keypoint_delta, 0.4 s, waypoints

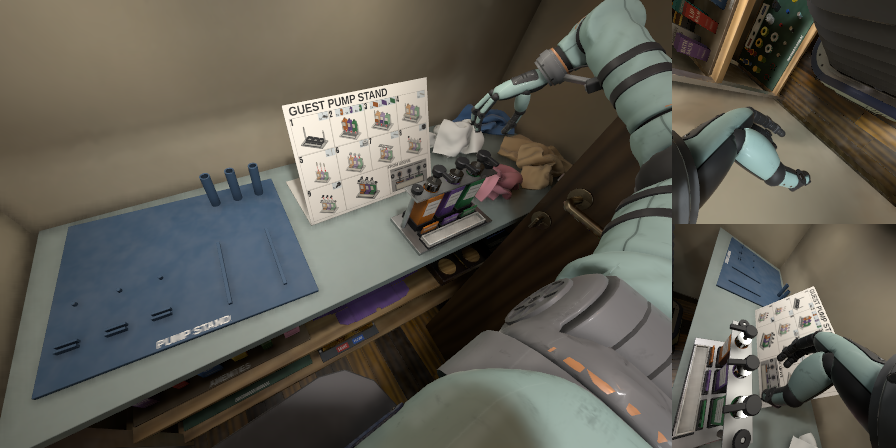R 350 298 523, 2 100 -3, -98 3 22, 42, tips 12 12 105, 20 67 106, 5 67 105. L -272 864 -264, 5 85 -53, 41 -50 -76, 39, tips 13 -4 104, 12 -75 105, 6 -36 62. Base. Head -31 46. Camera 1391, 4 77 63, 100 -5 0

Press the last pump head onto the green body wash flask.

R499498499503500500494500501t500500500i500500500m500500500 L500500500502498497498502503i500500500m500500500 B500500500
